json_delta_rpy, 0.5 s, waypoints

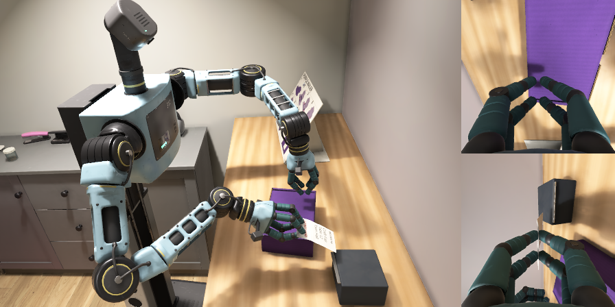R 516 -161 1004, 93 6 -36, -36 -2 -93, 0, tips 18 -5 131, 19 6 130, -19 6 129, -19 -6 129. L 527 43 985, 13 -1 -99, -99 4 -13, 4, tips 19 10 131, 19 -10 131, -19 -10 131, -19 10 131. Base. Camera 526 -849 1643, -21 84 -51, 98 19 -9

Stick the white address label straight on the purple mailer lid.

{"right": {"position": {"x": -53.6, "y": 120.1, "z": -0.1}, "rotation": {"roll": -0.1, "pitch": 2.2, "yaw": -5.7}, "thumb": {"thumb_x": 0.0, "thumb_y": 8.6, "thumb_z": -4.2}, "index": {"index_x": 0.0, "index_y": -13.2, "index_z": -6.8}, "middle": {"middle_x": 0.0, "middle_y": -9.0, "middle_z": -4.5}, "ring": {"ring_x": 0.0, "ring_y": 9.1, "ring_z": -4.4}}, "left": {"position": {"x": -0.5, "y": 0.1, "z": 0.3}, "thumb": {"thumb_x": 0.0, "thumb_y": 0.2, "thumb_z": -0.4}, "index": {"index_x": 0.0, "index_y": -0.2, "index_z": -0.6}, "middle": {"middle_x": 0.0, "middle_y": -0.8, "middle_z": -0.1}, "ring": {"ring_x": 0.0, "ring_y": 0.7, "ring_z": 0.2}}, "base": {"forward": -0.3, "left": -0.1, "turn_left": 0.0}}
